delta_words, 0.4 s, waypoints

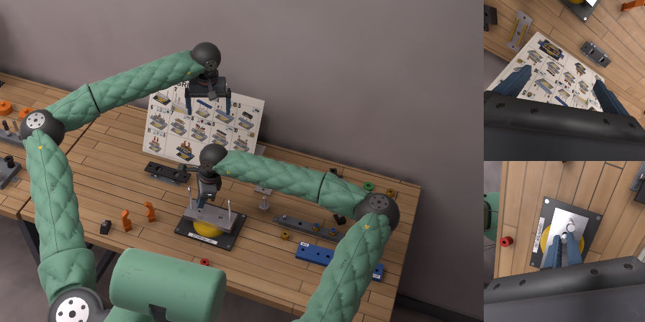R -128 1462 1160, -24 97 -4, -15 0 99, 11. L -100 1244 1359, 0 100 1, -100 0 0, 110. Base. Camera 1566, 0 74 68, 100 0 0

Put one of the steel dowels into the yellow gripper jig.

R left 1 down 8 tipaway 0 close 10 L right 0 tipaway 0 B500500500
